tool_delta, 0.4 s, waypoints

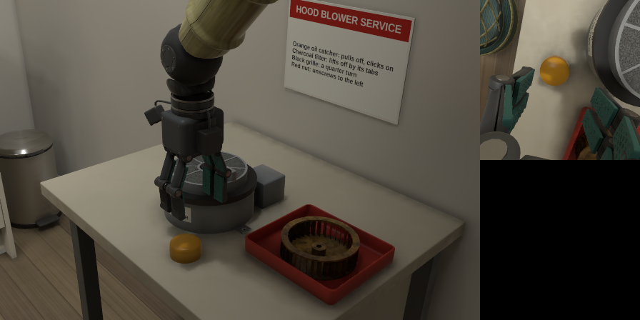R -63 423 733, 0 100 0, 74 0 67, 72. Camera 532, 1 44 90, 100 -2 0

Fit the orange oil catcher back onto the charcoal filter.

R495485524500500500500
